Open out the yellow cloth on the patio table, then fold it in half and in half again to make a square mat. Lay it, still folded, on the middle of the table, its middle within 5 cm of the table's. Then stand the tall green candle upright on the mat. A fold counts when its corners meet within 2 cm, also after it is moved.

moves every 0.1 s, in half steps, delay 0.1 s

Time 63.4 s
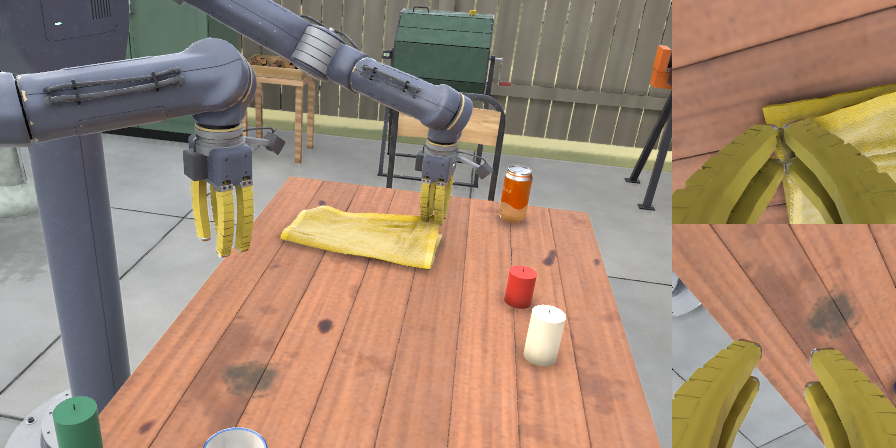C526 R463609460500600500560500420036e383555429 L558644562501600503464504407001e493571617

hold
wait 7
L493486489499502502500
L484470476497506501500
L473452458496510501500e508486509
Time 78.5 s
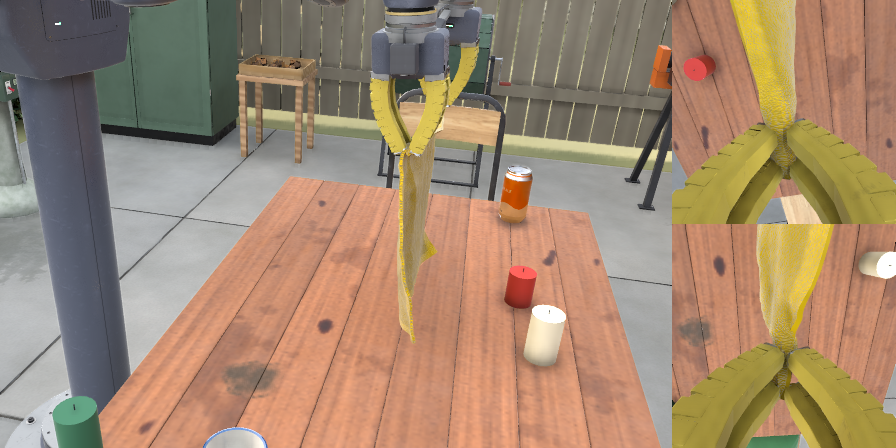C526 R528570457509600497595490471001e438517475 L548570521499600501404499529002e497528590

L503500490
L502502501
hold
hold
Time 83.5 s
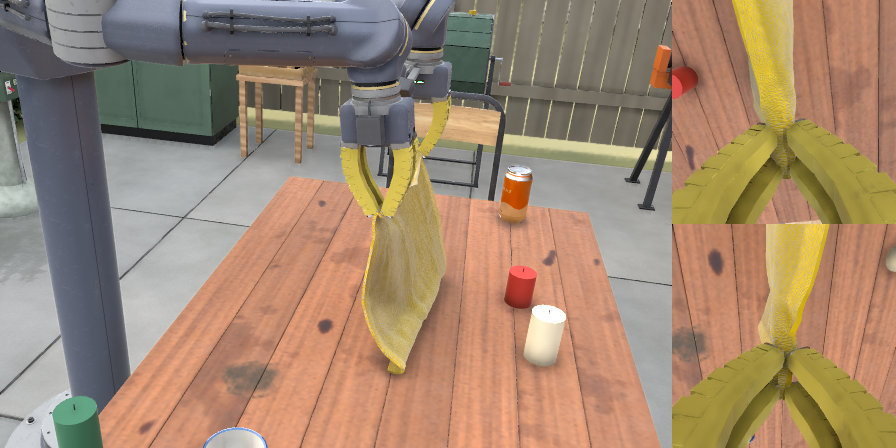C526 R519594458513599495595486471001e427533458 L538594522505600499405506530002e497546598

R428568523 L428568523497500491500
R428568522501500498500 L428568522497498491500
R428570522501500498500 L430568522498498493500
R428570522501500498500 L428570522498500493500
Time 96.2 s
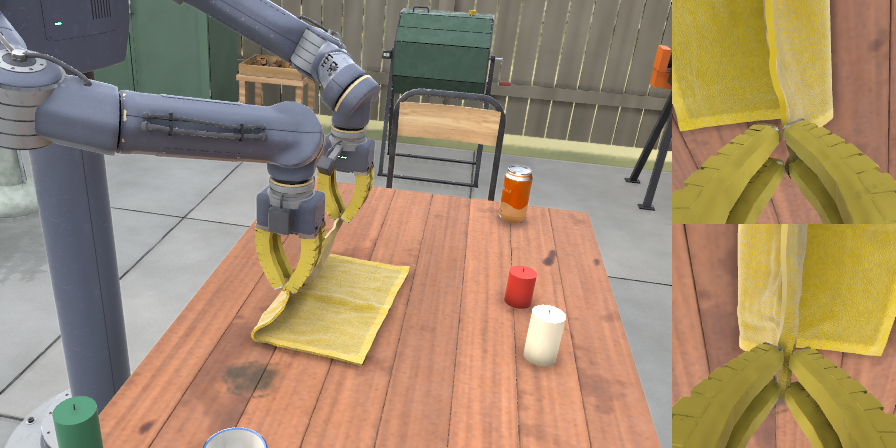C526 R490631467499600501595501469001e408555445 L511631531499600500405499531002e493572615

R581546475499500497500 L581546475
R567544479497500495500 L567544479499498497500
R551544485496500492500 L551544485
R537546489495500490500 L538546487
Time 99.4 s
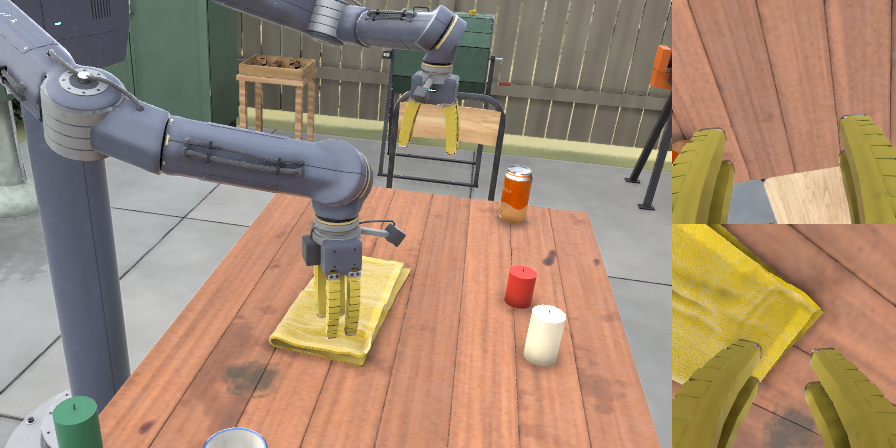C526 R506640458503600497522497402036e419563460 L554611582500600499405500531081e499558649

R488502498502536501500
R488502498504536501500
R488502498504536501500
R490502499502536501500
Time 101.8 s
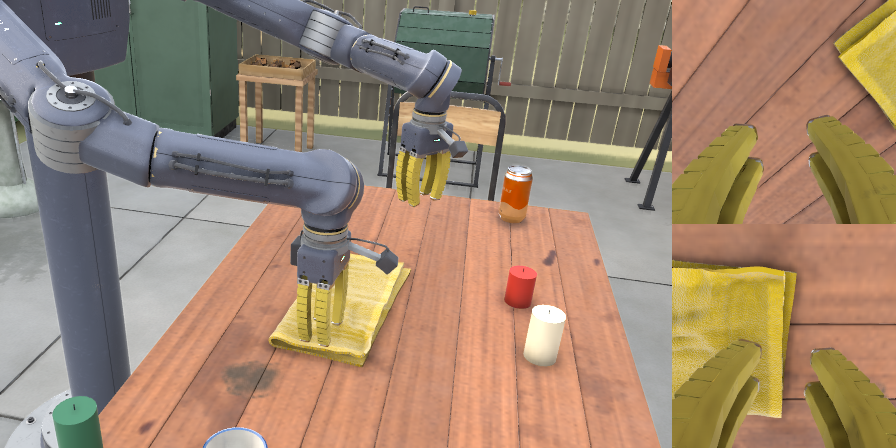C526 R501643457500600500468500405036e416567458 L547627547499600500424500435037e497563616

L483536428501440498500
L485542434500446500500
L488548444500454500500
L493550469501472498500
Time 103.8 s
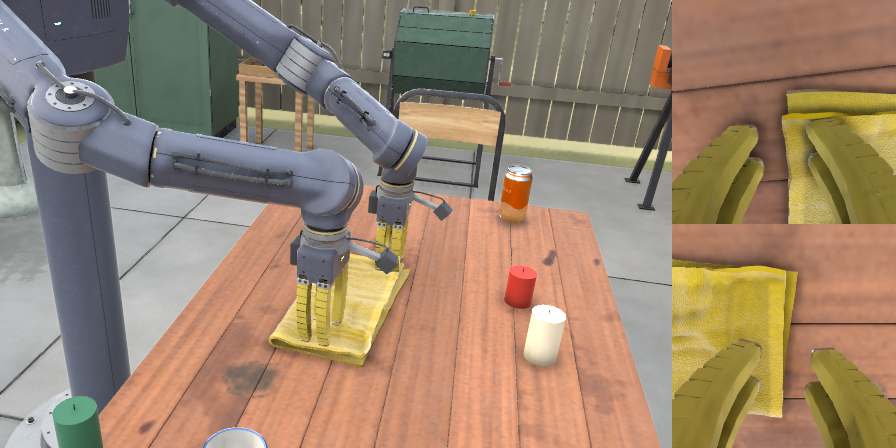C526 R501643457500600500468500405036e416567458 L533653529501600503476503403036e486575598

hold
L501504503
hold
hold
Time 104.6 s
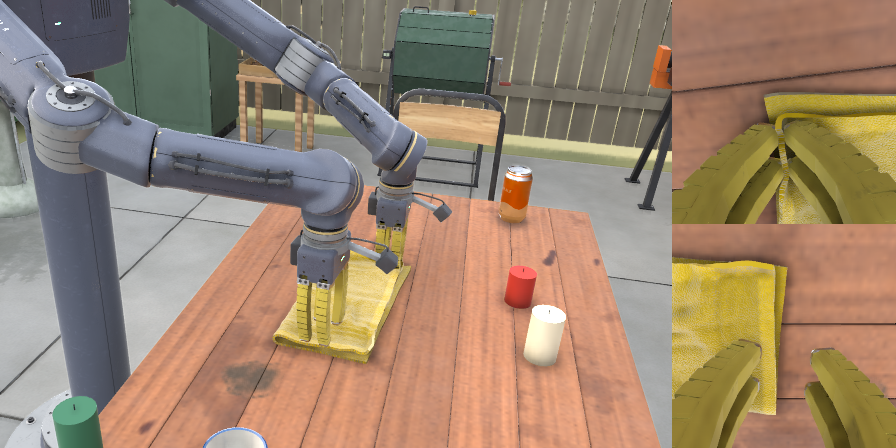C526 R501643457500600500468500405036e416567458 L533654529501600503476503403001e486575597

L516488490
L516498488500500500529
L513502493
L505496497
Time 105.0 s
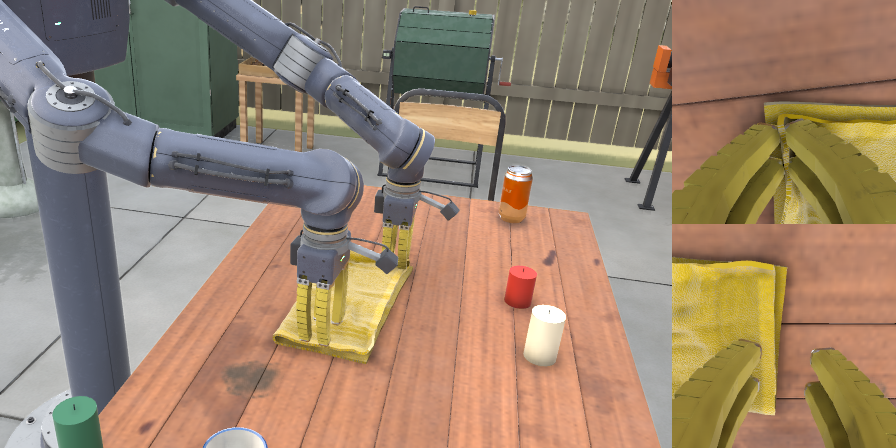C526 R501643457500600500468500405036e416567458 L536652527501600503476503403001e485572592

R500500500 L500492500
L499488502
L501476503
L504460508
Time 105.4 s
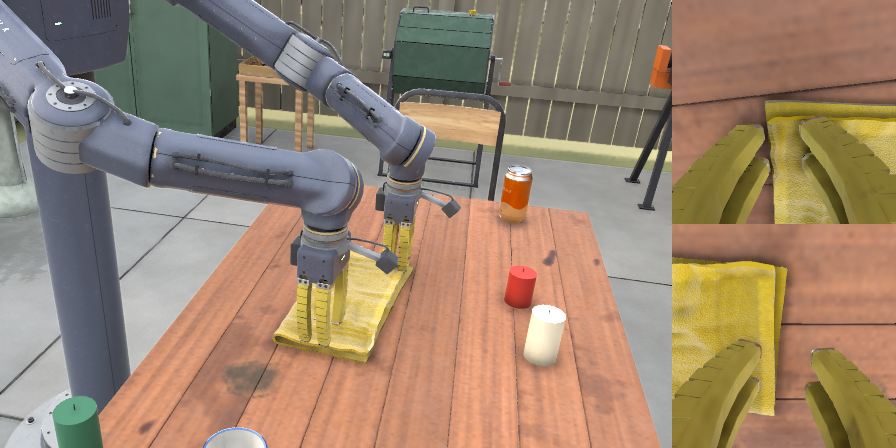C526 R501643457500600500468500405036e416567458 L536649527501600503476503403031e487572594

L510448522
L514444542e532476558
L521444565
L529444582
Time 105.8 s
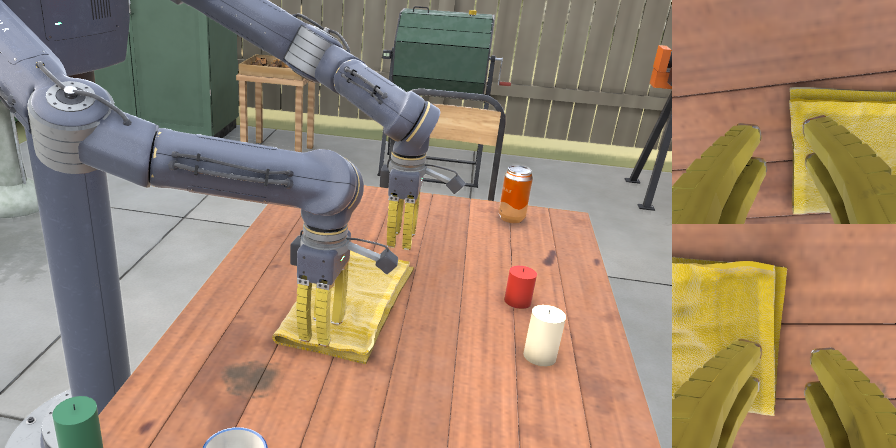C526 R501643457500600500468500405036e416567458 L538639533501600503476504403031e491569602

L532446592
L532448592501502503540
L527456580501512503540
L522464563499524502540
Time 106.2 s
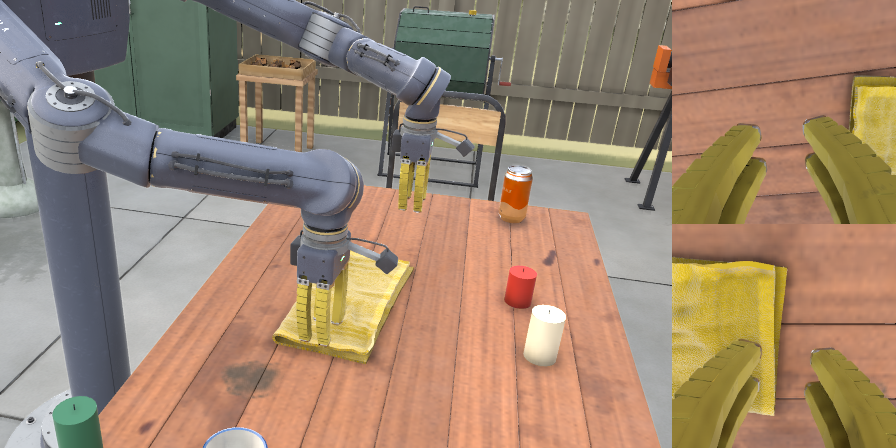C526 R501643457500600500468500405036e416567458 L545627554501600503473503404031e498563624

L517474547499532502540
L512480535499536502540
L508484528499538502532
L508486528500538500500
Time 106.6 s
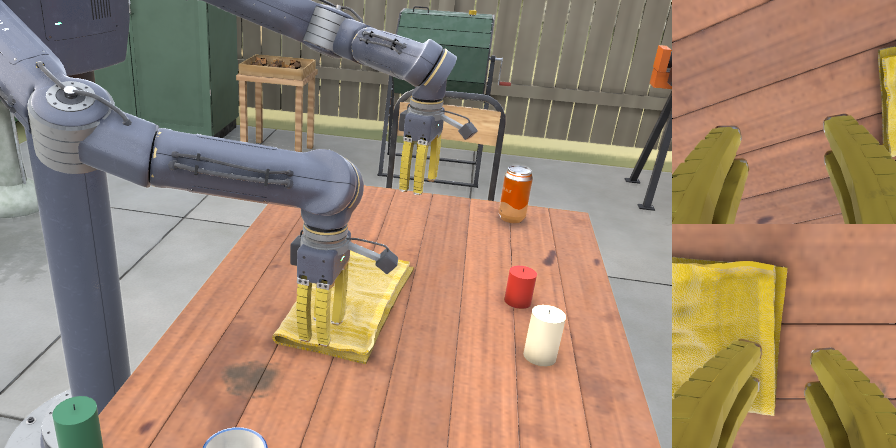C526 R501643457500600500468500405036e416567458 L547623561501600502453502412068e499561631

L508484528500538500500
L509484526499538502500
L510484528499538502500
L508486528500538500500
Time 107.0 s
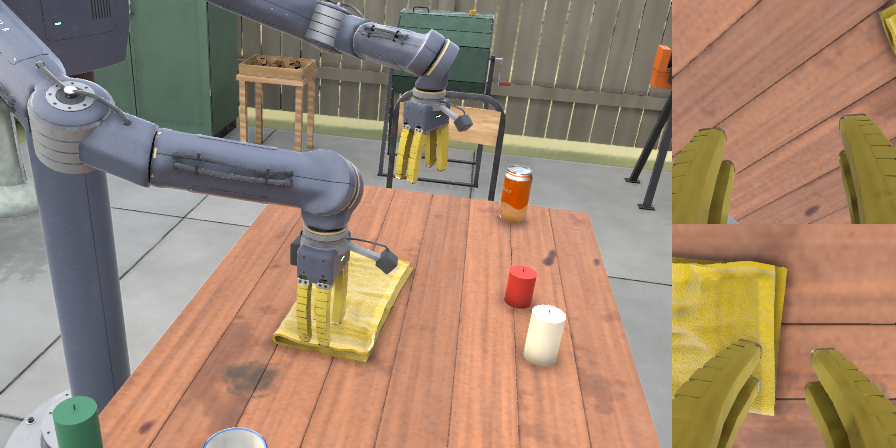C526 R501643457500600500468500405036e416567458 L549619567501600501430502429081e499561636

L508486528500538500500
L508484528499538502500
L510484528499538502500
L510484528499538502500
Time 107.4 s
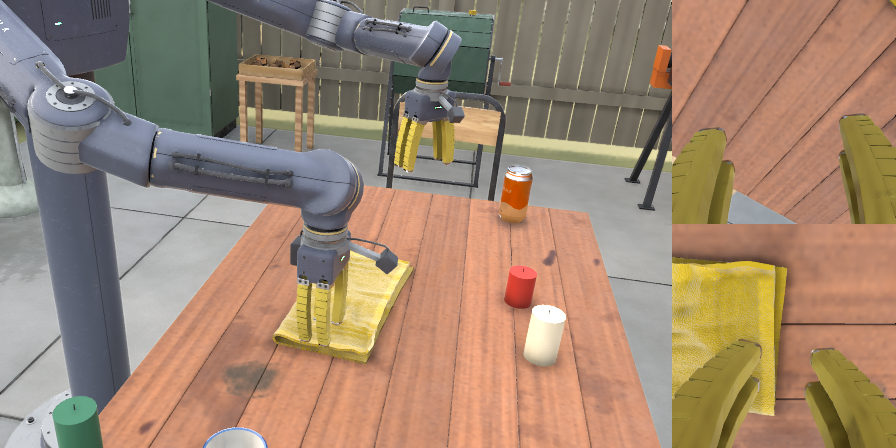C526 R501643457500600500468500405036e416567458 L551616573501600501413501451081e499560641

L508486528500538500500
L508486528500538500500
L508486528499538502500
L507486525499534502500
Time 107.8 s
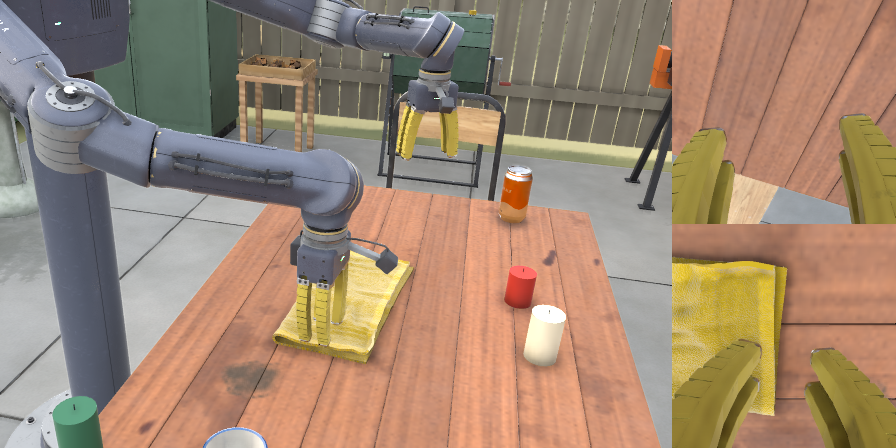C526 R501643457500600500468500405036e416567458 L553613579501600500403501477081e499559645

L505488518500526500500
L504492514500518500500
L504496508500510500500
L501500503
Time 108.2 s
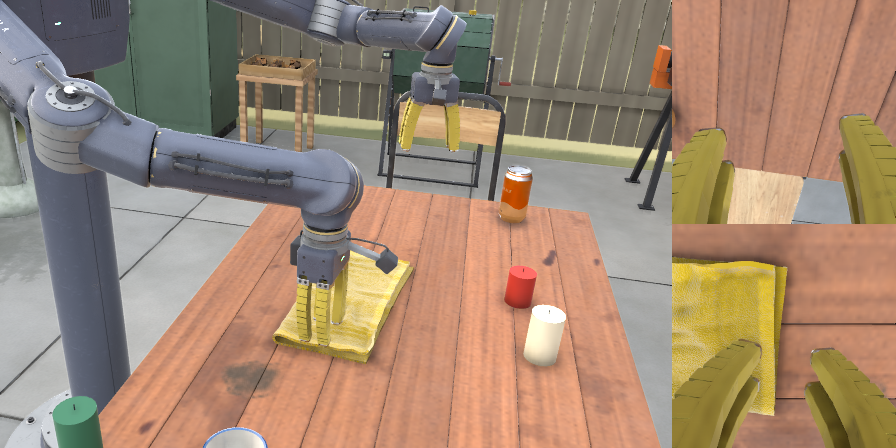C526 R501643457500600500468500405036e416567458 L554611582500600500400500495081e499558648

hold
hold
R503504503507500498508
R506508506511500497500
R507516511516498495500
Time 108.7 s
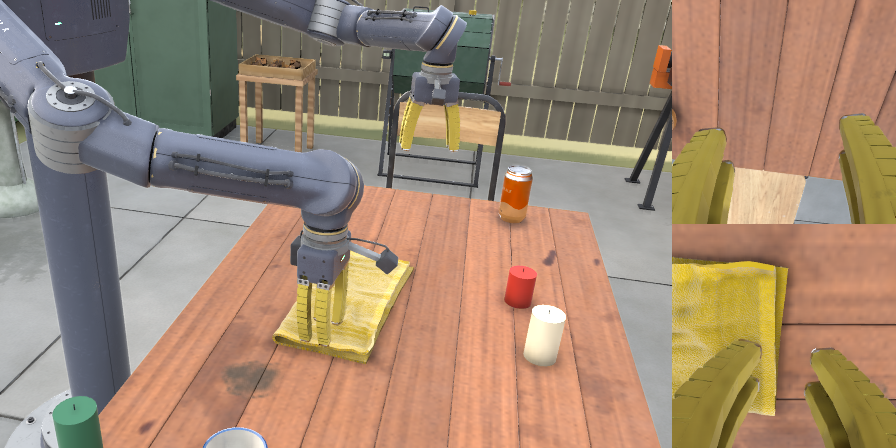C526 R501644458501600503468503405036e416568459 L554611582500600500400500495081e499558648

R510520514521498492500
R507530511519498493500
R505538506512498495500
R503536505
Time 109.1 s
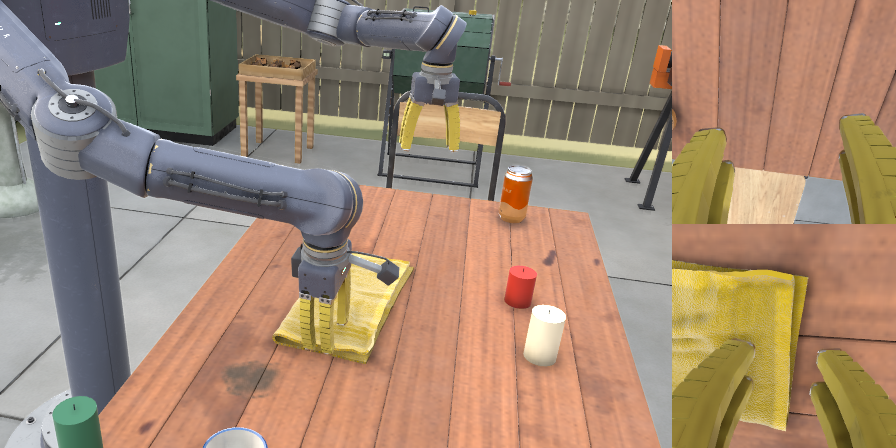C526 R503648460504599515470515406046e416570461 L554611582500600500400500495081e499558648

R501524503501500498460
R503514505500502500460
R502510507500500500460
R504506508
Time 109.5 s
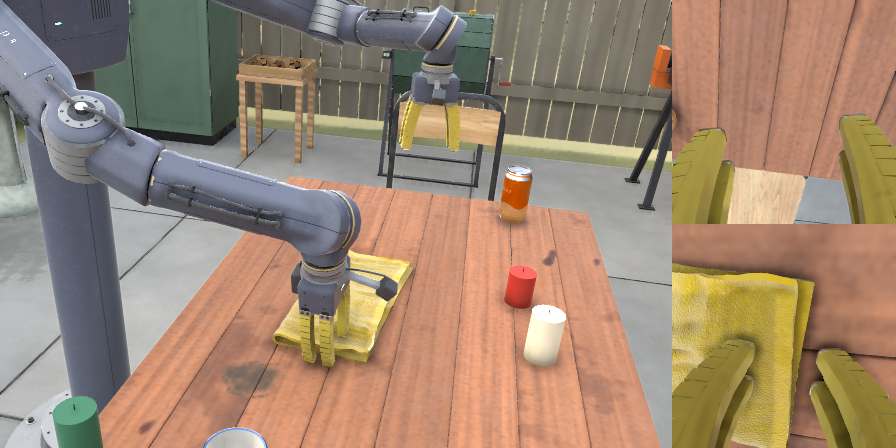C526 R503654461505598517470518406043e418573464 L554611582500600500400500495081e499558648

R501508504500500500462
R501506503
R500506500
hold
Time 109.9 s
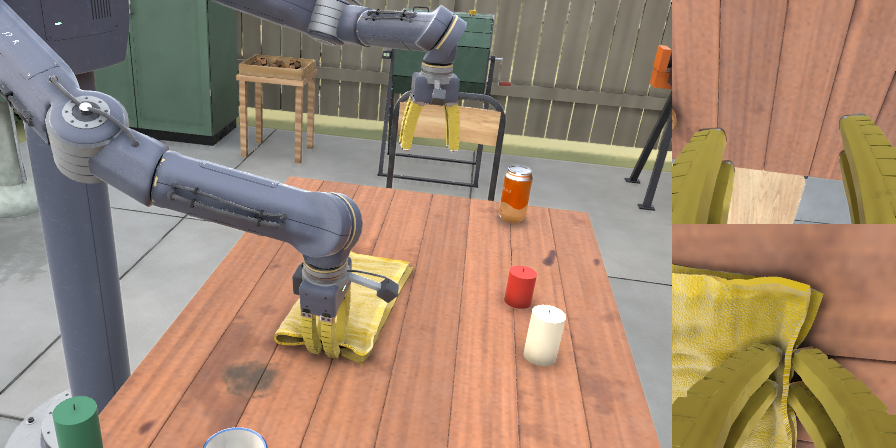C526 R503655462505598517470518406006e418573465 L554611582500600500400500495081e499558649

hold
hold
R498502499
R500492500
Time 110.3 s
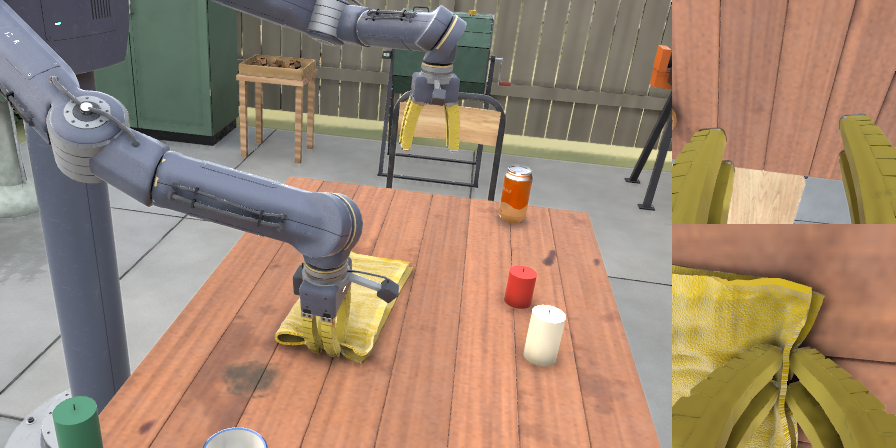C526 R504655462505598517470518406002e418573465 L554611582500600500400500495081e499558648

R499482502
R501468504
R502460507e492492485
R503462505
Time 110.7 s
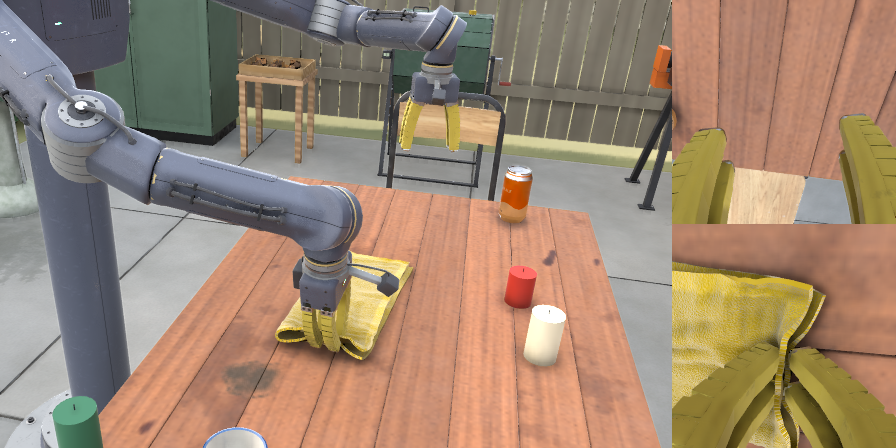C526 R503651462505598517470518406002e417572463 L554611582500600500400500495081e499558648

R501474504
R499486502
R500494500
hold
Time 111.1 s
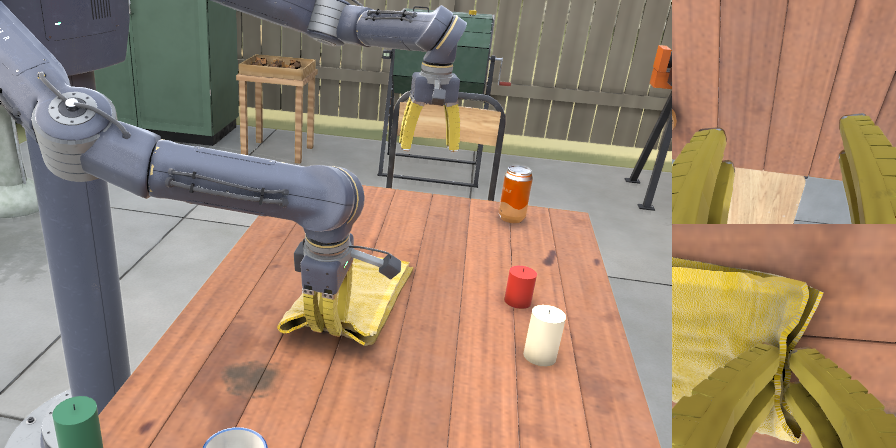C526 R504645463505598517470518406002e416571461 L554611582500600500400500495081e499558648

hold
hold
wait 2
R505486512497500501500
R510470528495500503500
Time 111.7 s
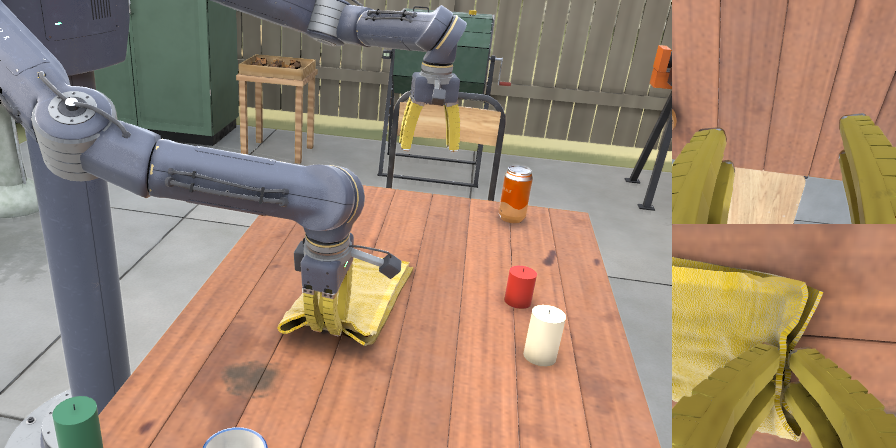C526 R504645463505598517470518406002e416571461 L554611582500600500400500495081e499558648

R517452547491500501500
R521448561489500503500
R527450575486500504500
R530462585486500506500
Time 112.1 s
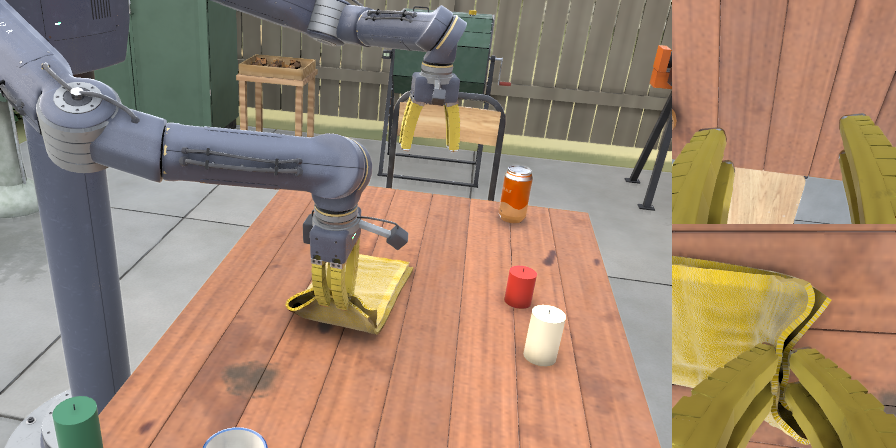C526 R507637472504599511470512405002e419567461 L554611582500600500400500495081e499558648

R529468587486500506500e553462550
R529472589486500506500
R531484589484500505500
R530500591484500503500e555476580
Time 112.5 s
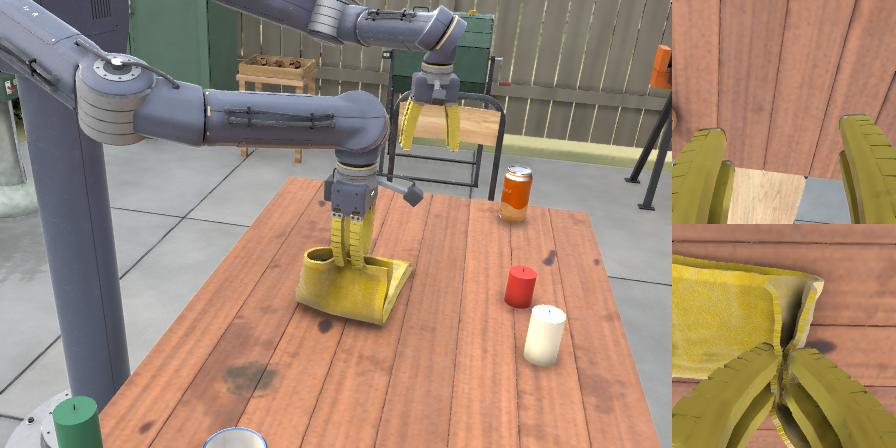C526 R514629492500600499470499405002e432559475 L554611582500600500400500495081e499558648

R531518589485500502500
R530528585485500502500
R528538586485500500500e539500611
R528538584484502497500
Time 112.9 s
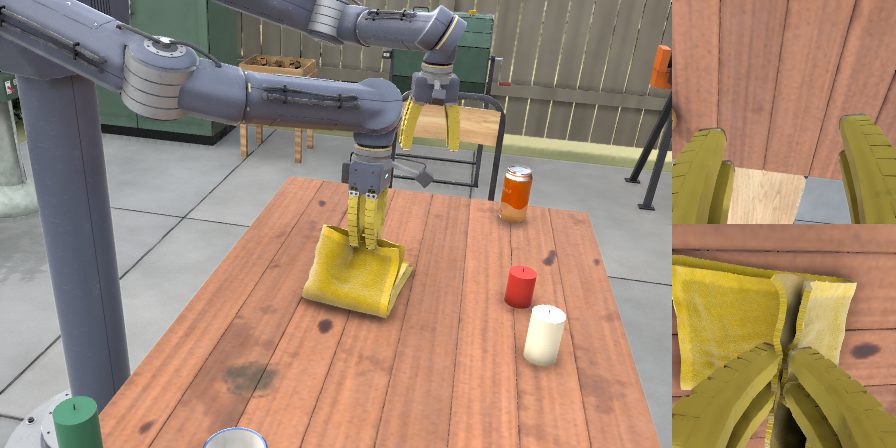C526 R519632508498599489469489405002e439557490 L554611582500600500400500495081e499558648

R525536568487502496500
R518540556489500495500
R515540540492500491500
R510542535495500488500
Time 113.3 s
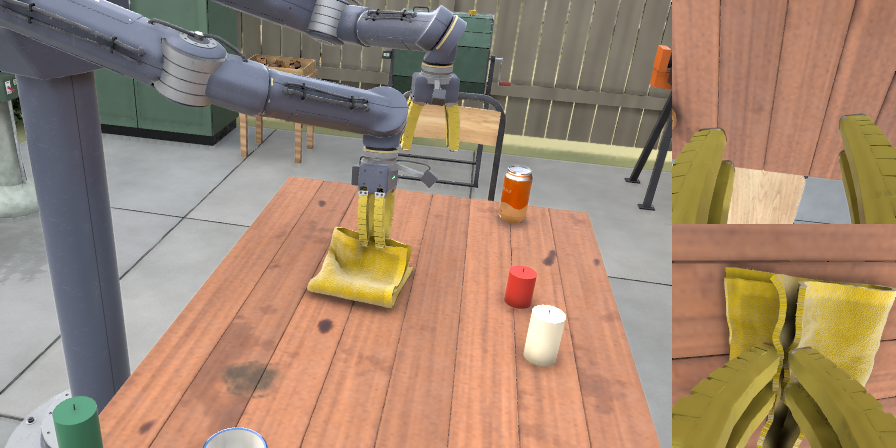C526 R524640523500598479468480407002e444559513 L554611582500600500400500495081e499558648

R511540526496500486500e496518520
R508534521495500488529
R505514512
R501500504
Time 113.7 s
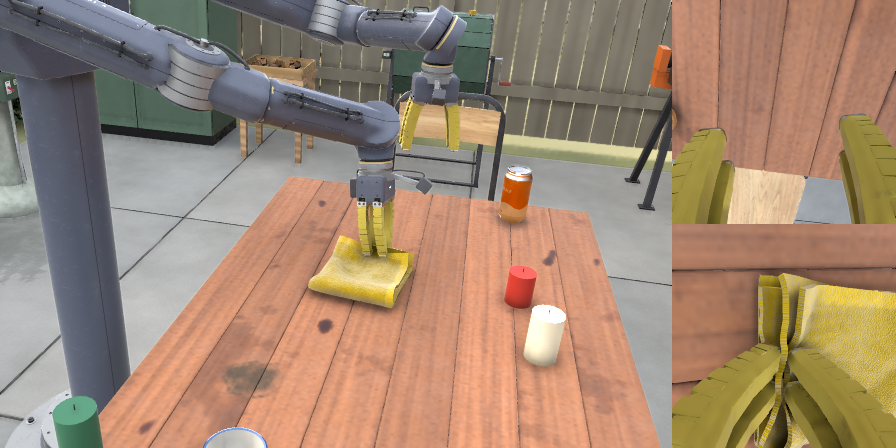C526 R526649530508597476466480408002e444563520 L554611582500600500400500495081e499558648

R503490499501500498500
R500488500
R501476503
R502464507
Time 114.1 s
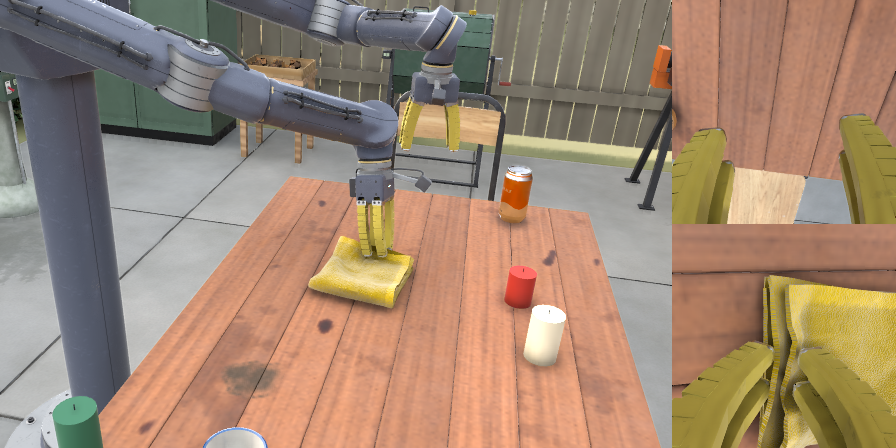C526 R527647530509597476466480408024e444563518 L554611582500600500400500495081e499558648

R503450509
R503444503502500501518
R503454478508500502500
R502470448513498504500
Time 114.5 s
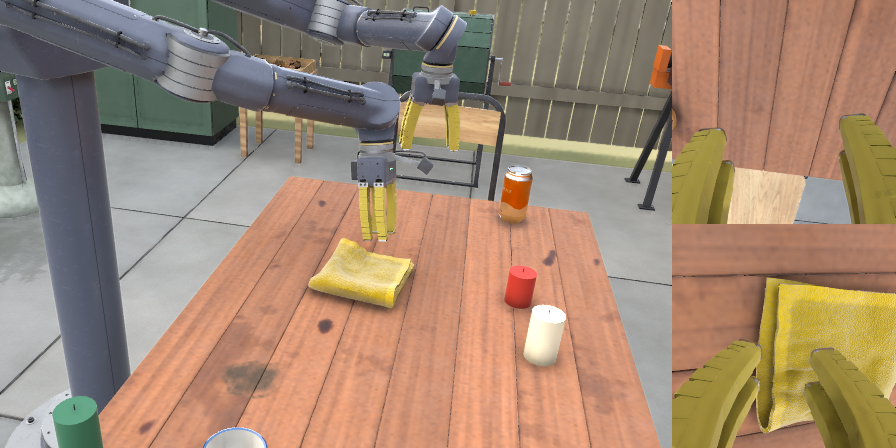C526 R527636531509597477466481408048e445556510 L554611582500600500400500495081e499558648

R500488420517498505500
R500496406519498506500
R498504399520498504500
R496506398520498504500
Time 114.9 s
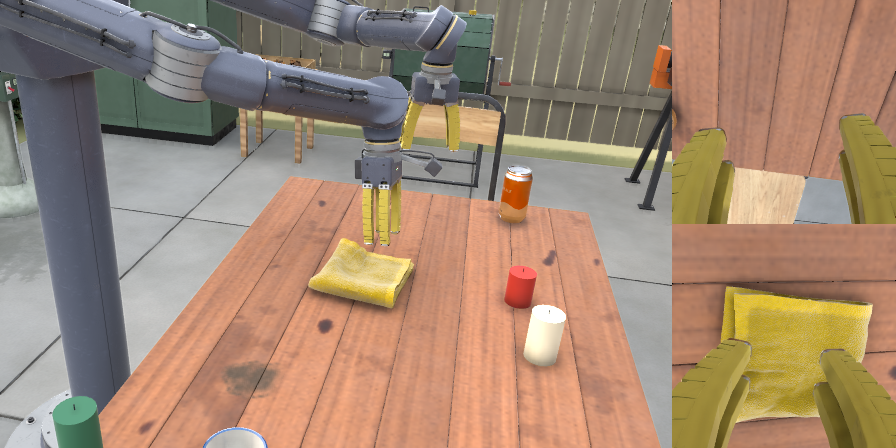C526 R527634514506599489468491406051e443555497 L554611582500600500400500495081e499558649

R492514405516498503500
R490522419511500504500
R489526440506500502500
R492522460
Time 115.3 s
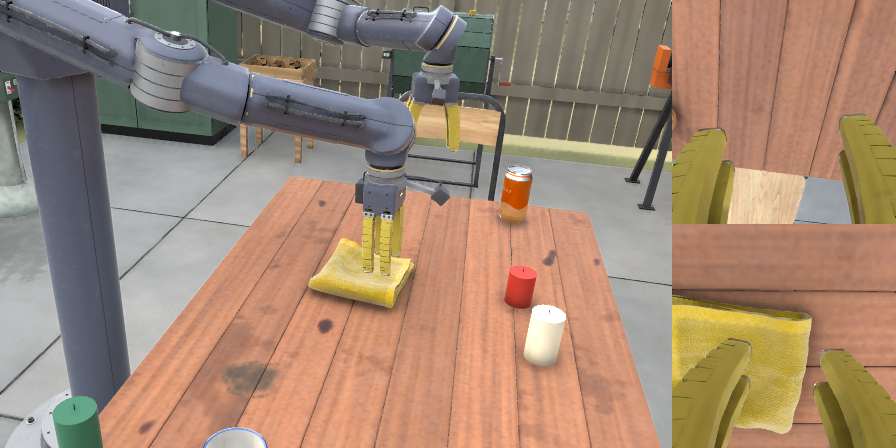C526 R526637495503600499469500405051e440557491 L554611582500600500400500495081e499558649

R494512479
hold
R500500500
hold
